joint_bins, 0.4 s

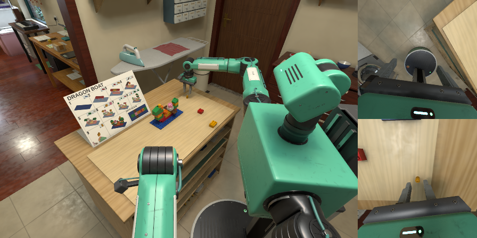R joints 75 99 -83 85 93 -83 -79, 386 -752 70, 0 1 -100, 91 -41 -1, 33. L joints 101 48 -76 128 -70 102 -91, 411 176 253, 0 0 -100, 10 -99 0, 110. Torso joints 555. Base. Camera 354 414 792, 6 -76 -65, -99 -10 3

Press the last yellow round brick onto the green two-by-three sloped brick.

124 128 124 126 129 136 124 77 128 128 128 128 128 128 128 255 128 128 128 128
